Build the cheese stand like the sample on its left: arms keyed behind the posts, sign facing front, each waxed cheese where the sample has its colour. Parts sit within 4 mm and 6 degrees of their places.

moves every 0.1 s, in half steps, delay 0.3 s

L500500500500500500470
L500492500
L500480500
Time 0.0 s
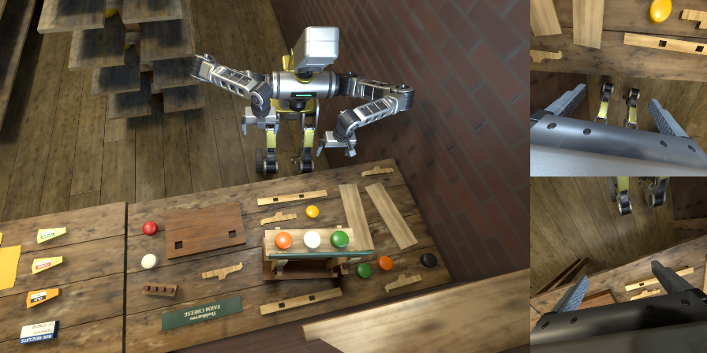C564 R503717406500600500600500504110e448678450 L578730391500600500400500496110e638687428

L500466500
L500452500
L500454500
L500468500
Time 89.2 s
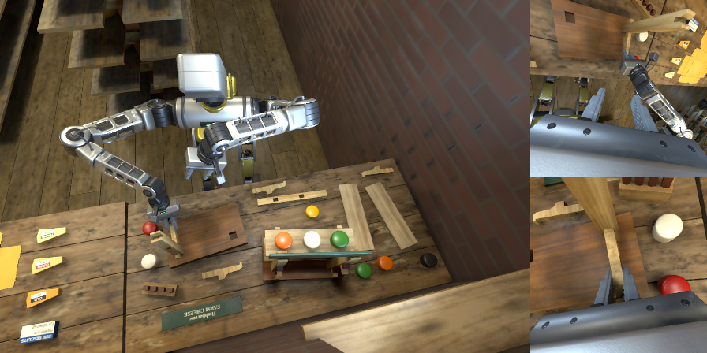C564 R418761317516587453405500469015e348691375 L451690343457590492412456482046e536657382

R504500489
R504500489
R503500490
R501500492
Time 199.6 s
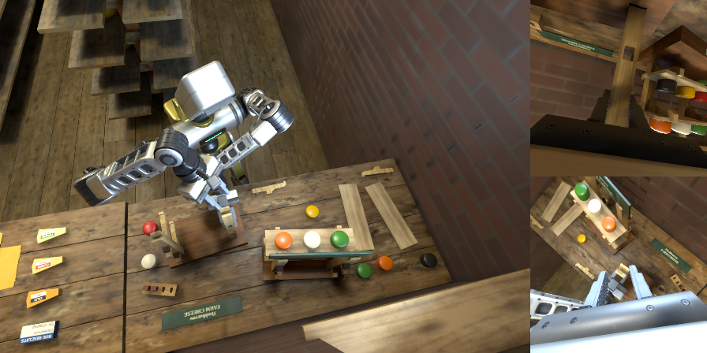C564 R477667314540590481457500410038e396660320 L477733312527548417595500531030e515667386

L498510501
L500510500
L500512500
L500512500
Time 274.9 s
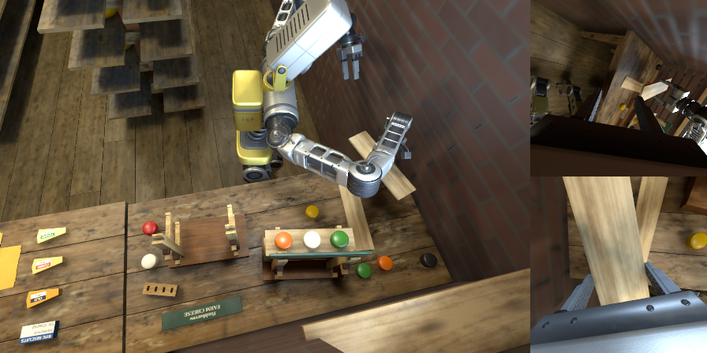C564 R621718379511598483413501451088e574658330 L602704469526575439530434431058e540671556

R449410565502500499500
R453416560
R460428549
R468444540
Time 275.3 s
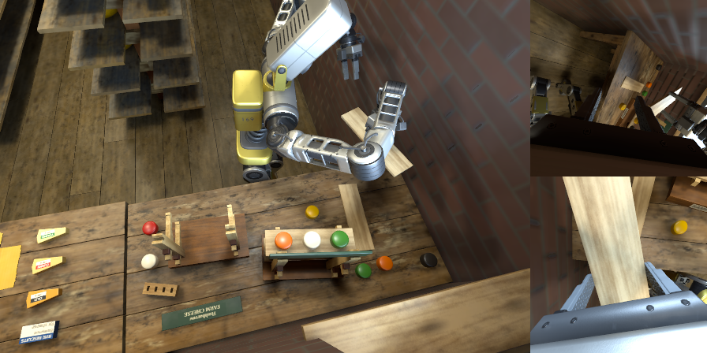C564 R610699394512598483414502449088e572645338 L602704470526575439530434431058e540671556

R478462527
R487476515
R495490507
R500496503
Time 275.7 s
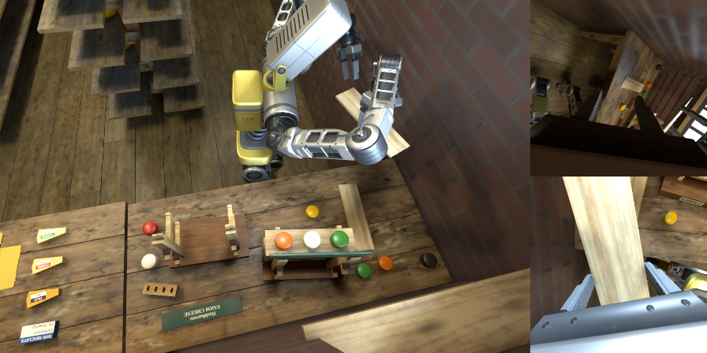C564 R603686402513598483414502449088e570639344 L602704470526575439530434432058e540671556

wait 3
B499500498
B500500495
B500500491
B500500488
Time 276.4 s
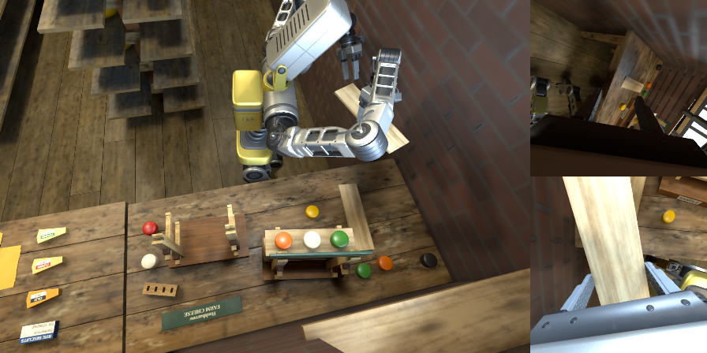C564 R602685403512598483414502449088e570638345 L602704469526575439530434431058e540671556

B500500486
B500500485
B500500484
B500500484
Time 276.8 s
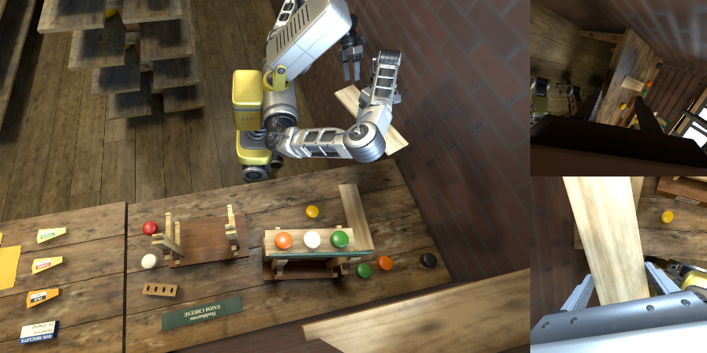C564 R601685401512598483412502452088e567638343 L603704467524575438528434431058e544671555

B500500485
B500500488
B500500491
B500500494
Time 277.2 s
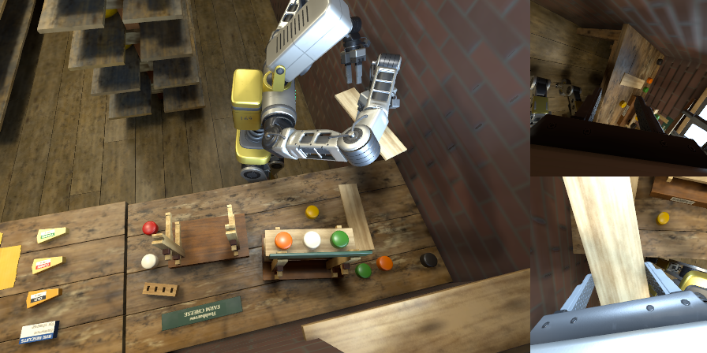C564 R600685396511598482410502456088e563638340 L604704462521575437525434429058e550671553

hold
hold
hold
hold
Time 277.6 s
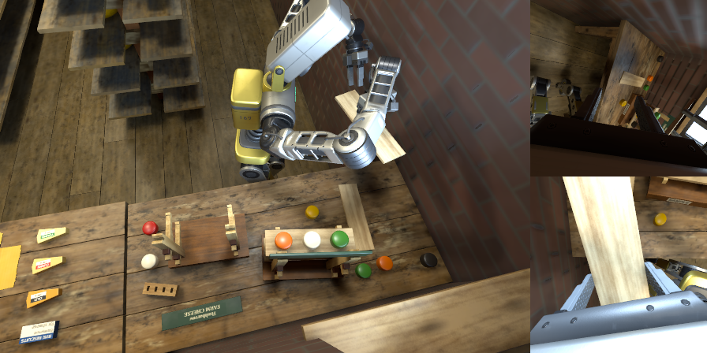C564 R599685394511598482409502458088e561638339 L605704460520575437523434429058e552671553

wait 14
R500504500 L500504500
R500514500e500516500 L500516500e500516500
R500530500e500532500 L500532500e500534500
R500544500e500544500 L500546500e500544500
R500554500e502546499 L500554500e498546501
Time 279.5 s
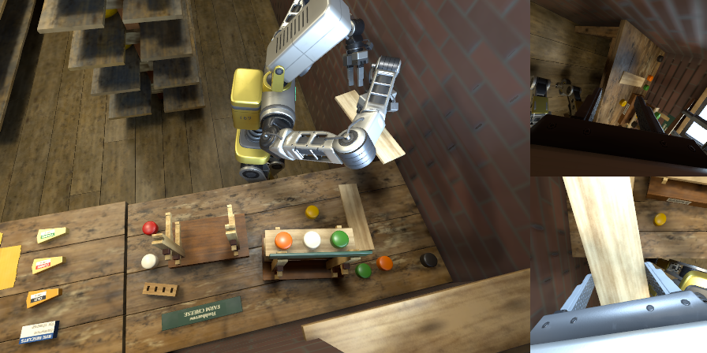C564 R599686394511598482409502458088e561639339 L605705460520575437523434429058e552672553

R500550500e502544499 L500548500e500544500
R500542500e500542500 L500542500e500542500
R500540500e500542500 L500540500e500542500
R500540500e500542500 L500542500e500542500
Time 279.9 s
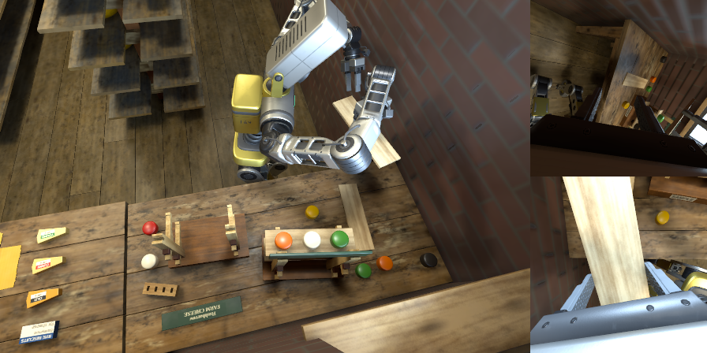C564 R599696394511598482409502458088e562649339 L605715460520575437524434429058e552682553

R500538500e500540500 L500540500e500542500
R500534500e498538501 L500534500e500538500
R498522501e497530502 L500522500e499530498
hold
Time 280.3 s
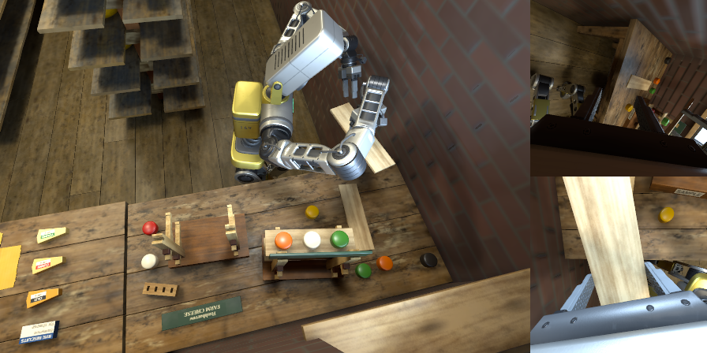C564 R599705394511598482409502458088e562658339 L605724460520575437523434429058e552691553

R500498500
hold
hold
hold
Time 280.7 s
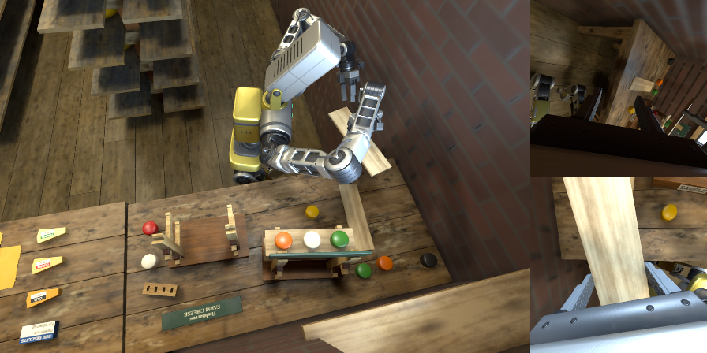C564 R599708394511598482409502458088e561661339 L605727460520575437523434429058e552695553

R506486498 L496492508504500502500
R513468495 L495478517510500503500
R519440492 L491462530519500505500
R521420491e478466524 L488452540527500509500
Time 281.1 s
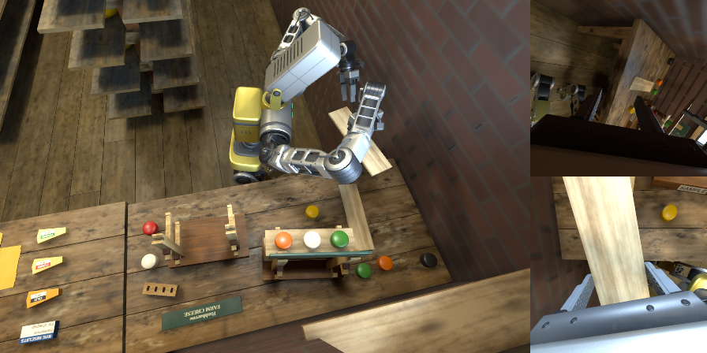C564 R599708394511598482409502458088e561661340 L605727460519576438524435428058e552694553

R505418496e461450531 L486452541527500509500
R487428505e461454528 L487456538523500507500
R479452509e475474517 L489468529517500505500
R482476509e486488508 L495480517508500504500
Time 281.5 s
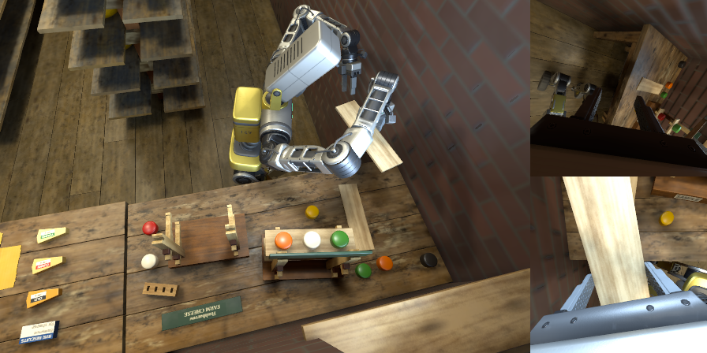C564 R602693392510598482409502458088e557655344 L603718468516586451527449418058e553689551

R491492505 L498492507504500502500
hold
L500500500
hold
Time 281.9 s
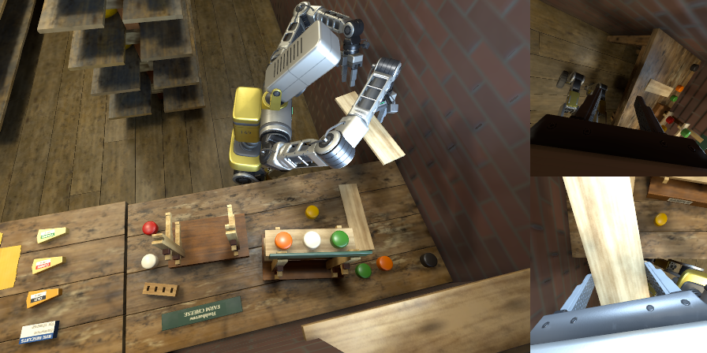C564 R599686394511598482409502458088e553651347 L601713472513590458528456415058e553686550

R500500500
B500500497
B500500492
B500500485
B500500479
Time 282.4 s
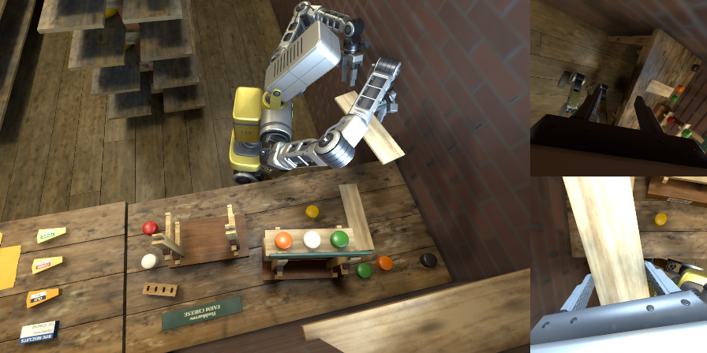C564 R599686394511598482409502458088e553651346 L601713472513590458528456414058e553686550

B500500473
R499500498 B500500467
B500500461
L500500497 B500500455
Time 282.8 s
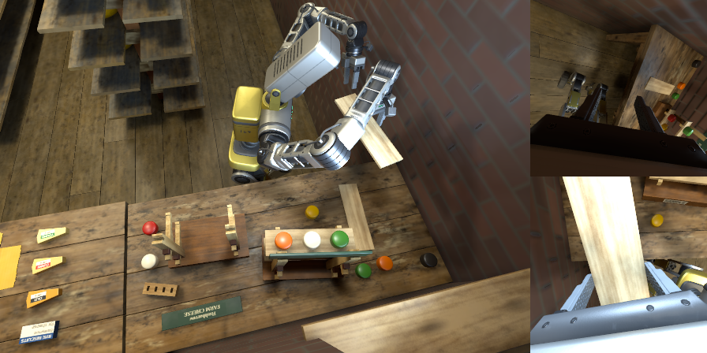C564 R596686388509598481407502464088e548651344 L604713466511590458523456413058e560686547

B500500450
B500500445
B500500441
B500500436
